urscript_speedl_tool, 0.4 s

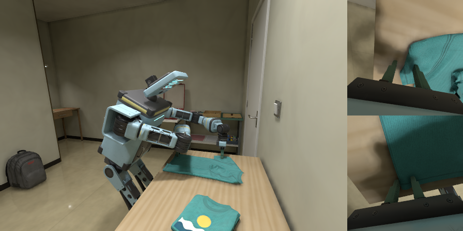R 23 552 1181, -10 100 -2, -30 -5 -95, 30. L 350 552 1129, -3 100 -8, -30 -8 -95, 42. Base. Camera 1346, 0 20 98, 100 2 0

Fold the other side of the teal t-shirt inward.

speedl(in_tool([0.000, 0.000, 0.000, 0.00, 0.00, 0.00]), a=5) # right
rq_move(186) # right
speedl(in_tool([0.000, 0.000, 0.000, 0.00, 0.00, 0.00]), a=5) # left
rq_move(186) # left
set_base([0.000, 0.000, 0.000])
